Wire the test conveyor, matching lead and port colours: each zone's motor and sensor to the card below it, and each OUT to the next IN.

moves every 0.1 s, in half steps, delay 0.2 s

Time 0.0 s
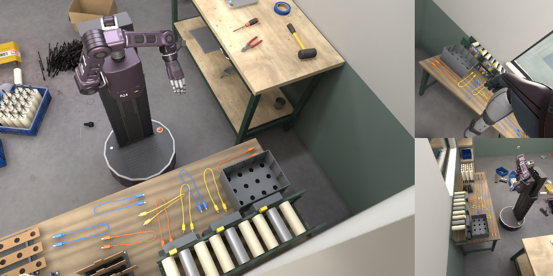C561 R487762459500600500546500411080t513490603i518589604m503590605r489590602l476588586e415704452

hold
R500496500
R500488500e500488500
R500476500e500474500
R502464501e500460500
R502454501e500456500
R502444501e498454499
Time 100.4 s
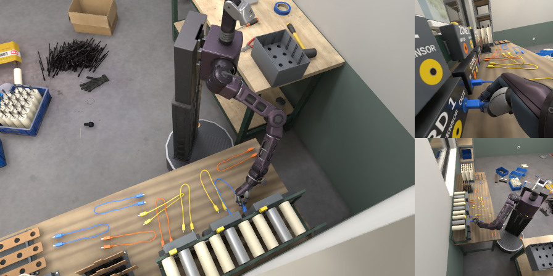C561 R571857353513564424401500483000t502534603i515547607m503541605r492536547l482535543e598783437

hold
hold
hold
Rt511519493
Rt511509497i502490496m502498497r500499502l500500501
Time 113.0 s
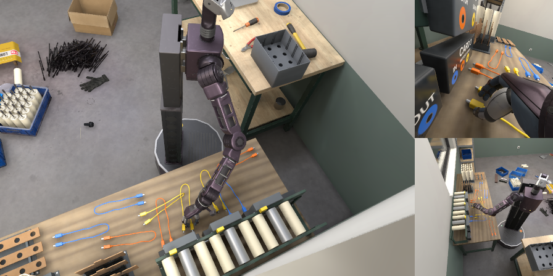C561 R509866331509590458402500480022t513522605i519557605m505556605r492534556l482533550e552802414

hold
hold
R501500503500500500500
Rm500502501
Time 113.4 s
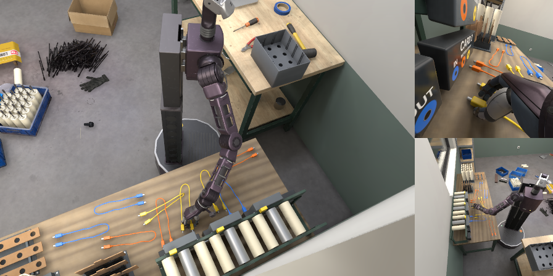C561 R509868331508590458402500480021t513522605i519557605m505555604r492534556l482533550e549805414

Rm500503501
hold
Rm501503502
hold
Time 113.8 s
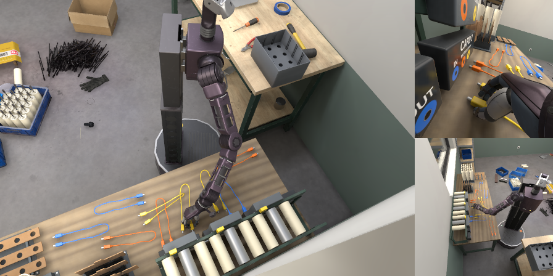C561 R509868331508590458402500480021t513522605i519557605m505555604r492534556l482533550e549805414

Rm501503502
Rt500506500i500496500m500496501
hold
Rt500506500i500495500m499495500
Rt500506500i500495500m499494500
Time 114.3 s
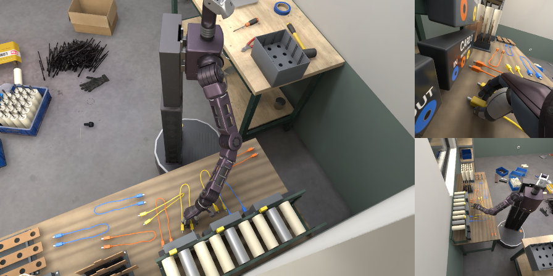C561 R509868331508590458402500480017t513525605i519555605m506554606r492534556l482533550e549805414

Rt500501500i500497500m500498500
Rt500508497i500497499m500496498r500500499
Rt501516493i499494497m500493496r500500498l500500498
Rt502523490i499491496m499490495r500500497
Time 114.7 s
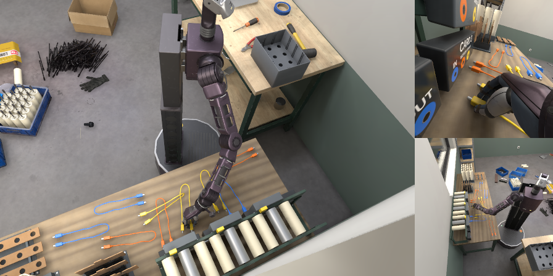C561 R509868331508590458402500480012t513527605i520552606m506552606r492534556l482533550e549805414

R503496503t502521492
R503480503r500500498l501500498
R504462508t502518493r500500498
R505448523500496500500t501513495i499494498m499493497r500500498l501501498
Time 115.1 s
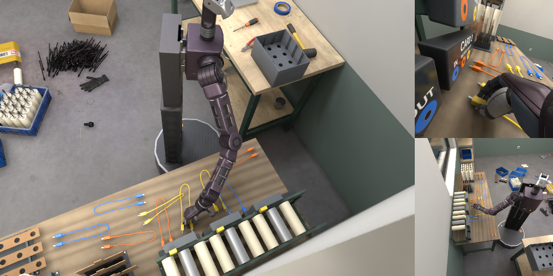C561 R509867331508590458402500480010t513529604i520552605m505551605r492533553l482533547e550804415

R509440543500492500500r500500498l500500498
R513434563500486500500t502515495i498493498m500492497r500500498l500500498
R519432578500484500500t502517494i498492497m500491496r500500498l500500498
R523430585500482500500t502519493i498491497m500490496r500501498
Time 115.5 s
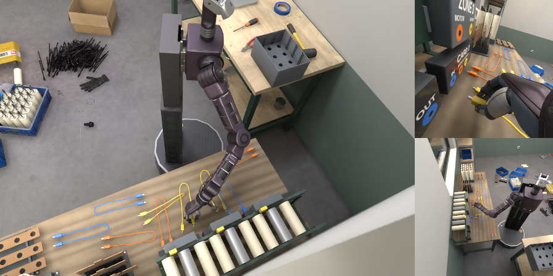C561 R511856338511590458403500475010t513529604i520552605m505551605r492533550l482533545e562801420

R523428585500482500500t502520492i499490496l500501499
R520422582500482500500i499490497
R518414575498488499500r499501499
R514406559e533484534
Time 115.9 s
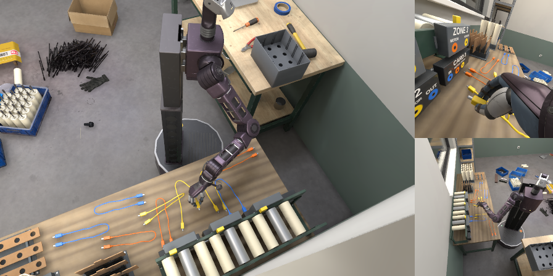C561 R515843353516590460406500465010t513529604i519552605m506551605r492534548l482534544e570802432

R511398544496502499500
R505392525496510499500
R502388513494516498500
R500388506494518498500
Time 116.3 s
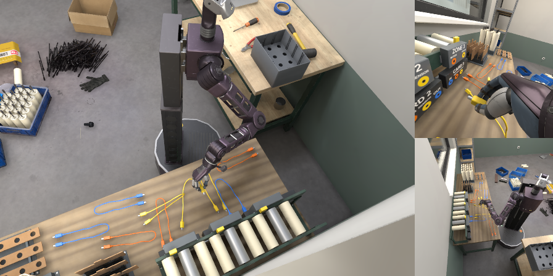C561 R518823364517589458407500462010t513529604i520552605m506551605r491535548l482534543e577799440

R499388504494518498500
R499386502492518498500
R499384502492518498500
R501386503492518498500e524410478
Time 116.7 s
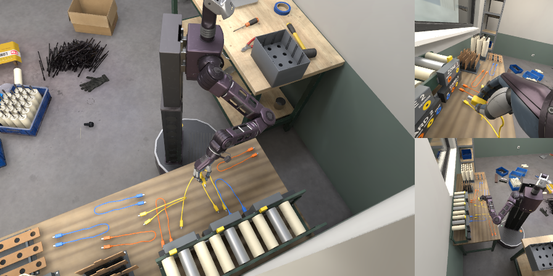C561 R519797364512587451403500476010t513529604i520552605m506551605r491535548l482534543e586781432

R501386503494518498500e521410482
R501390503494518500500e511424485
R499396502494516500500e509424490
R499408502494514500500e508428496
